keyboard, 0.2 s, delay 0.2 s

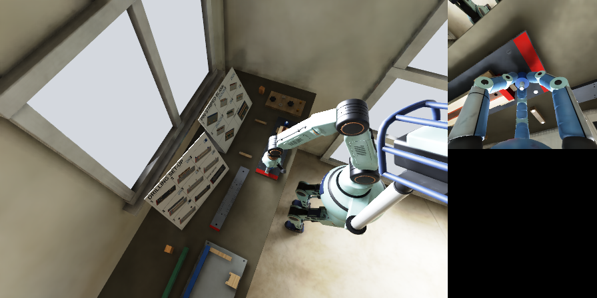R 218 1196 521, 1 100 0, -100 1 -8, 18, tips 0 -17 146, 15 8 146, -15 7 146. Base. Camera 1238, -3 88 47, 100 3 0

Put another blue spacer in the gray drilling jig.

> f4 x15
